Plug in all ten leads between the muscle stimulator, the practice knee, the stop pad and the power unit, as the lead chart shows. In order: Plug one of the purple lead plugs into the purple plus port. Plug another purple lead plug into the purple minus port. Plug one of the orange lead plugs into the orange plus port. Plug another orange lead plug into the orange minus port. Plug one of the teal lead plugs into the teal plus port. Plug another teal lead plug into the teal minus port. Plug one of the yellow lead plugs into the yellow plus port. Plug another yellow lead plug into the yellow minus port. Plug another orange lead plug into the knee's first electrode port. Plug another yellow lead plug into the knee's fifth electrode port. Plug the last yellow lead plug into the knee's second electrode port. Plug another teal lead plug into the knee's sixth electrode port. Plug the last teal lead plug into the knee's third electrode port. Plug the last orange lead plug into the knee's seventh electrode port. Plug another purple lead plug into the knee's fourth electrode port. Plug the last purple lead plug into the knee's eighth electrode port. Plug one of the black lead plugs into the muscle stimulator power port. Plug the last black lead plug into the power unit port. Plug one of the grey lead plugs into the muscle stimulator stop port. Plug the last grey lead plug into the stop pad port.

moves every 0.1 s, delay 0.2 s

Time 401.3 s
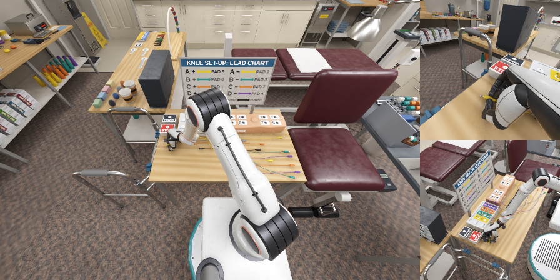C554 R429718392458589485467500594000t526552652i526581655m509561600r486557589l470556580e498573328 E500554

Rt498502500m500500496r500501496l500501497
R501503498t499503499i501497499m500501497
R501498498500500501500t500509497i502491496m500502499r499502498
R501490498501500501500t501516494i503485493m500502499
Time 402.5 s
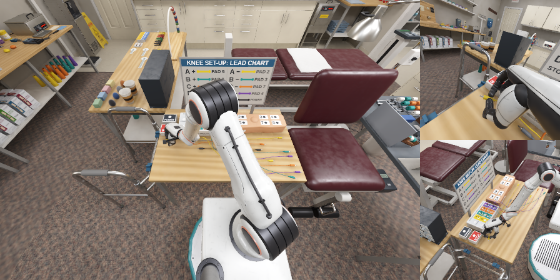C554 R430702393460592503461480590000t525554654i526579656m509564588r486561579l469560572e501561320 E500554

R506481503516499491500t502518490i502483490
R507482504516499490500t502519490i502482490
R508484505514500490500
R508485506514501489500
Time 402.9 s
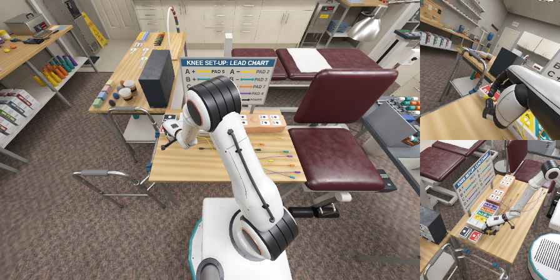C554 R433693396470592525455463581000t526554654i528579656m509564588r486561579l469560572e501556314 E500554

R510487506514501488500
R510488507513502487500
R510490508512503486500t503520489i497482489
R510492508511503486500
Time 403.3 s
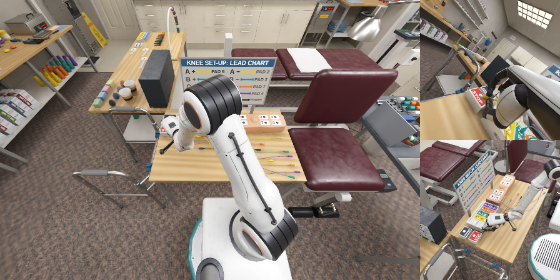C554 R437686400484588544448455573000t525554655i532579657m509564588r486561579l469560572e500554310 E500554

R511493508511503485500
R511494509510504485500t505518490i500483489
R511495509509505485500
R511496509508505484500t505519489i502482489
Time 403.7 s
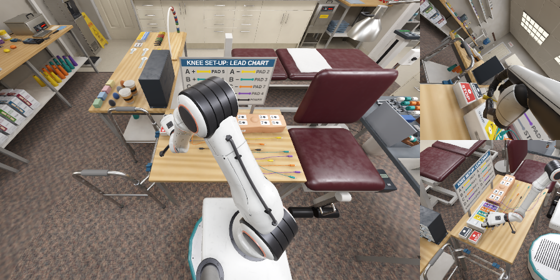C554 R443682405504581559441454567000t525554654i530579657m509564588r486561579l469560572e498554308 E500554

R511497508507505484500
R510498509506506484500
R511499509505507484500
R511500509504507483500
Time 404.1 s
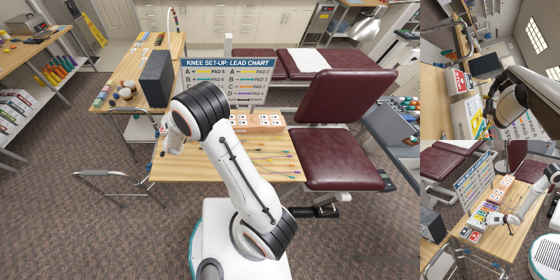C554 R449680409526570567436461566000t526554654i529579657m509564588r486561579l469560572e494556308 E500554

R510500509504507483500
R510501510503507483500
R511502510501508484500
R511503510500509484500
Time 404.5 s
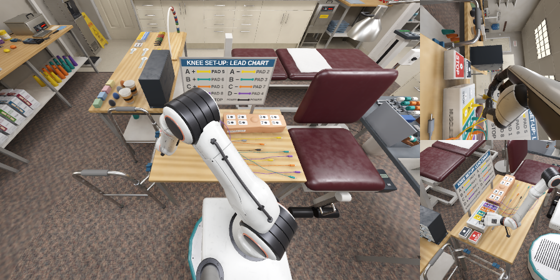C554 R454680413546558567435471570000t526554654i530579657m509564588r486561579l469560572e489561310 E500554

R511504510499509485500t505519490i500481488
R512507511498509486500
R514510511498508489500
R514513510498507491500t505520489i504483490
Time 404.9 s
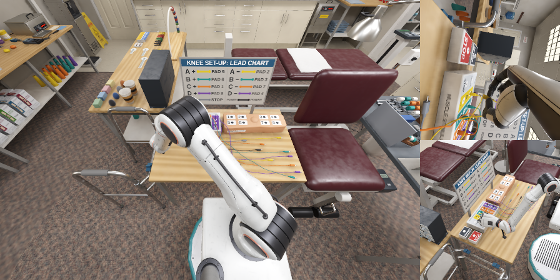C554 R460680418567544560439486578000t526554654i530579657m509564588r486561579l469560572e484569313 E500554

R512512508498505495500
R510510506
R506505503
R503501500t505516491i503486492r499500499
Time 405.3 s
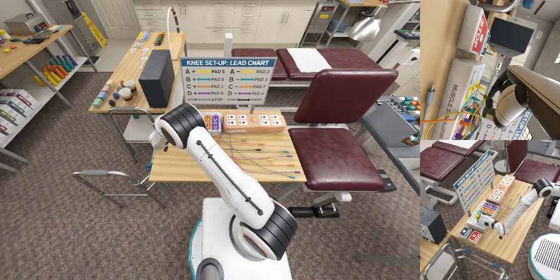C554 R467686422580534549448499585000t526554654i526579657m509564588r486561579l469560572e481578317 E500554

R501499499500500500500t504511494i502491495m500500499r499501498l500500499
Rt503509496i501493496r499501499
Rl501500500
Rm500500501r500500501
